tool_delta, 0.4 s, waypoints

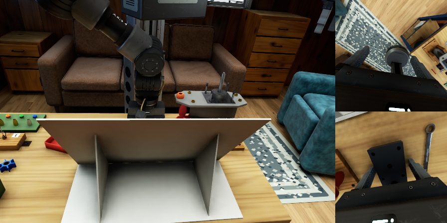R -36 466 579, 0 100 0, -99 0 -12, 88. L 565 116 796, 0 100 0, -80 0 -61, 110. Base. Camera 484, 4 54 84, 100 -8 0

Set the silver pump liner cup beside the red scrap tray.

R500499473500500500500 L500500500 B500500500
